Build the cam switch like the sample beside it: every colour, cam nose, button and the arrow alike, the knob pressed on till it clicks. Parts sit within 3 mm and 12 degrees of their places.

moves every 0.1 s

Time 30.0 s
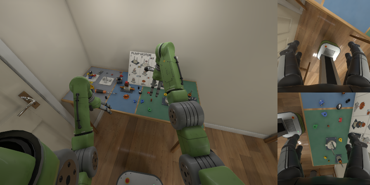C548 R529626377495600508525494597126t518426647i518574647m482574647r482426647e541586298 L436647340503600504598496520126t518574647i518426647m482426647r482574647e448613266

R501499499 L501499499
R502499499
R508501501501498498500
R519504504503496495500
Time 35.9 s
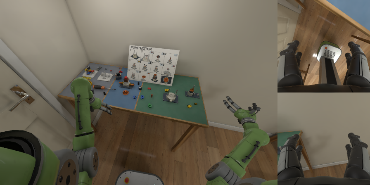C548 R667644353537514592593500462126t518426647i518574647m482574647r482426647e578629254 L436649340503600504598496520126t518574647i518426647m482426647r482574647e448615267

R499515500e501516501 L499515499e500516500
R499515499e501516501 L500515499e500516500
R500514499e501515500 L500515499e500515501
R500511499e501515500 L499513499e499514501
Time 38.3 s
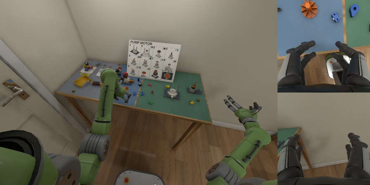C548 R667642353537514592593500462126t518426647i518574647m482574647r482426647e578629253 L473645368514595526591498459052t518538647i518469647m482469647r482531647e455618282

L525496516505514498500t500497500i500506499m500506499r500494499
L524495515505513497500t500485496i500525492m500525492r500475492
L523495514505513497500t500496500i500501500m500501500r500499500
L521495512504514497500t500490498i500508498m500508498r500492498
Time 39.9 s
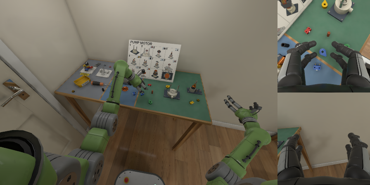C548 R666642353537514592593500462126t518426647i518574647m482574647r482426647e578629253 L509640388554582517531499405040t518528646i518472646m482472646r482528646e461612304

L508509506502511494500
L505509504502510495500
L502509502502508496500
L500507500501506497500
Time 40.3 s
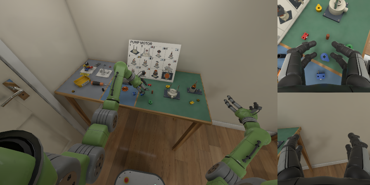C548 R666642353537514592593500462126t518426647i518574647m482574647r482426647e578629253 L512645389561578511518500402040t518528646i518472646m482472646r482528646e461612308

L499505499501504498500
L499501499501502499500
L499500499500501500500
hold
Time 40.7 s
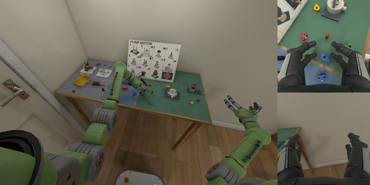C548 R666642353537514592593500462126t518426647i518574647m482574647r482426647e578629253 L512645389562578509515500401040t518528646i518472646m482472646r482528646e460612309

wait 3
L498499499
L498499498
hold
L499499499
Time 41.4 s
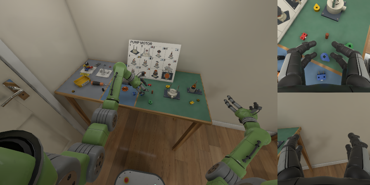C548 R666642353537514592593500462126t518426647i518574647m482574647r482426647e578629253 L512645389562578509515500401040t518528646i518472646m482472646r482528646e460612309

hold
L499499499
L498502498
L498507497
L498511497500501500500
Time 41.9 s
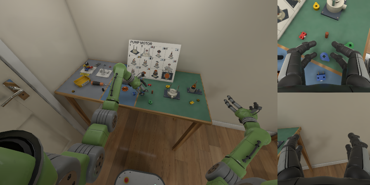C548 R666642353537514592593500462126t518426647i518574647m482574647r482426647e578629253 L511648389562578509514500401040t518528646i518472646m482472646r482528646e460613308

L498514498
L498512499
L499508499
L499504498
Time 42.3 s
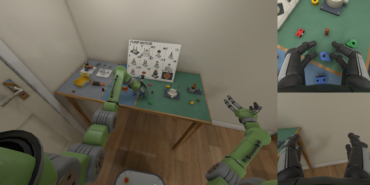C548 R666642353537514592593500462126t518426647i518574647m482574647r482426647e578629253 L511652389562578509514500401040t518528646i518472646m482472646r482528646e460615308

L499502498
hold
Lt500498501i500502501m500502501r500498501
R499499500 Lt500493500i500508500m500508500r500493500
Lt500491500i500508500r500492500
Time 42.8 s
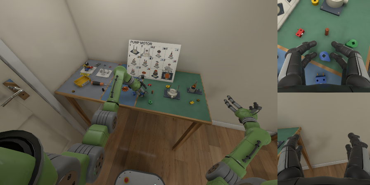C548 R667642353537514592593500462126t518426647i518574647m482574647r482426647e578629254 L511652389562578509514500401035t518526647i518474647m482473647r482527647e460615308

Lt500496499i500506499m500507499r500493499
Lt500493498i500511497m500512497r500488497
Lt500492497i500513495m500515495r500485495
Li500511496m500513496r500487496
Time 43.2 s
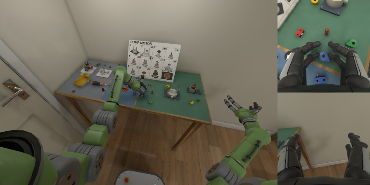C548 R666642353537514592593500462126t518426647i518574647m482574647r482426647e578629253 L511652389562578509514500401014t518516645i518487644m482480646r482519645e460615308

Lt500496499r500488496
Li500502500r500488497
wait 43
L499501499
L499500499
hold
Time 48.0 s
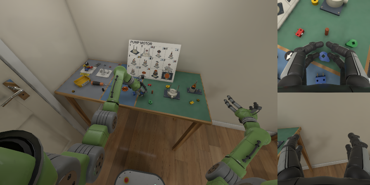C548 R666642353537514592593500462126t518426647i518574647m482574647r482426647e578629253 L511652389562578509514500401004t518512644i518492642m482480646r482519646e460615308

hold
hold
L499494499
L499487499
L499481499r500488496
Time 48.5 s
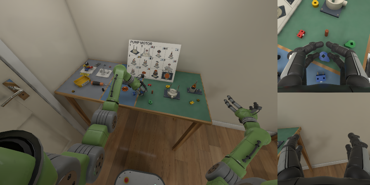C548 R666642353537514592593500462126t518426647i518574647m482574647r482426647e578629253 L511649388562578509514500401004t518512644i518492642m482481646r482519646e460614308

L499481499
L499488499
hold
hold
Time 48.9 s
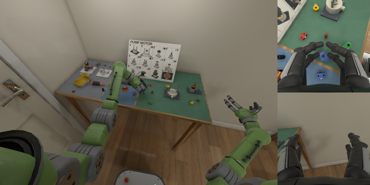C548 R666642353537514592593500462126t518426647i518574647m482574647r482426647e578629253 L511645389562578509514500401004t518512644i518492642m482481646r482519646e460612308

L494492499500498499500
L486485499500495499500
Re501499501 L474484498500494500500e490503496
L464487498500494500500e486503495
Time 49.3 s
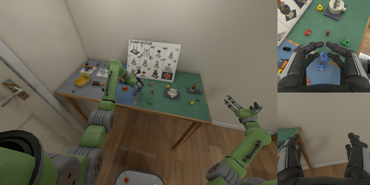C548 R666642353537514592593500462126t518426647i518574647m482574647r482426647e578629253 L503639388562577513521500402004t518512644i518492642m482481646r482519646e457612307

L456489500500493500500e482501495
L450492500500493500500e480500496
L448493499500493500500e479500496
L447493499500493500500e479499497
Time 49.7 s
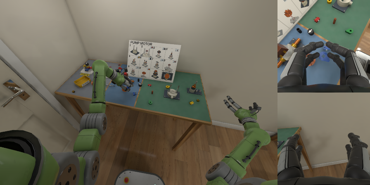C548 R667643353537514592593500462126t518426647i518574647m482574647r482426647e578629253 L482637389560577520531500405004t518512644i518492642m482481646r482519646e449614304

L448494499500493500500
L448493500500493500500
L448493500499492500500
L448492500500492501500
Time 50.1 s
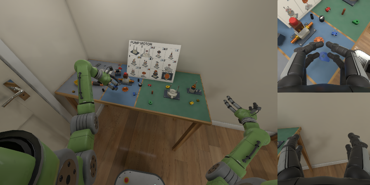C548 R667643353537514592593500462126t518426647i518574647m482574647r482426647e578629253 L459634390558577526542500409004t518512644i518492642m482481646r482519646e440612303

L448492499500492501500
L449491499500492500500
L449492500500492500500
L449492500500492500500
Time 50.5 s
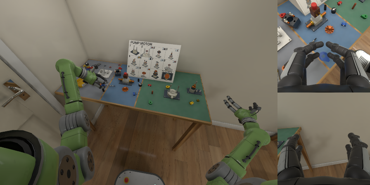C548 R667643353537514592593500462126t518426647i518574647m482574647r482426647e579629253 L436630391554577533553500415004t518512644i518492642m482481646r482519646e431609302

L449491499500492501500e477491503
L449491499500493501500e477491503
L453492500500493500500e478489503
L458492500500494500500e480488503
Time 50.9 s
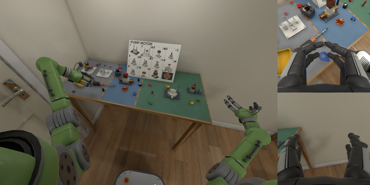C548 R667642353537514592593500462126t518426647i518574647m482574647r482426647e579629253 L415627391551577538561499421004t518512644i518492642m482481646r482519646e421603304

L466493499500495501500e484491502
L474494499500496501500e488493501
L486496499e493496500
L496499499500499500500e498499500
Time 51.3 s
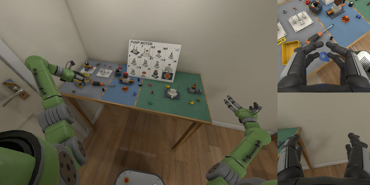C548 R667642353537514592593500462126t518426647i518574647m482574647r482426647e579629253 L406625391548577541565499424004t518512644i518492642m482481646r482519646e416600305

Le500501499
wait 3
L501499499
hold
L501499499
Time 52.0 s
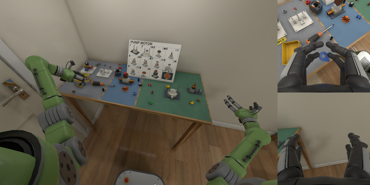C548 R667642353537514592593500462126t518426647i518574647m482574647r482426647e579629253 L406625392548578541565499424004t518512644i518492642m482481646r482519646e416600304

hold
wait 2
B505501499
B514502498
B524504496
